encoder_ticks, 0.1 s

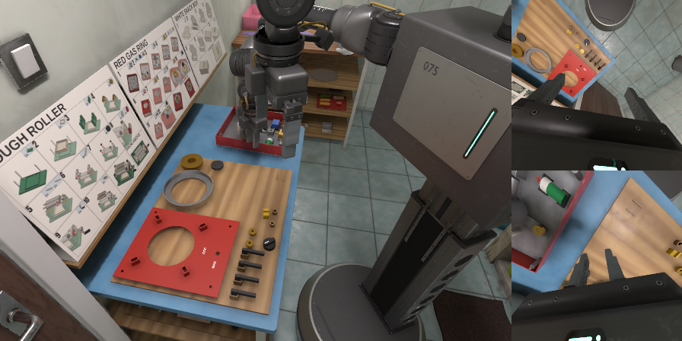R joints 91 74 -116 121 -68 -13 119, 353 -463 131, 0 0 -100, -27 96 0, 30. L joints 143 -9 -118 89 -52 53 -167, 455 -47 487, 0 0 -100, 0 100 0, 110. Torso joints 854. Base. Camera 621 331 779, -24 -69 -69, -94 33 0
3084,2888,724,3420,1279,1905,3400,30,3671,1945,706,3055,1456,2648,145,110,854,0,0,2048

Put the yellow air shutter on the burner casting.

3067,2795,737,3465,1267,1885,3365,30,3671,1946,706,3055,1456,2647,144,110,854,0,0,2048
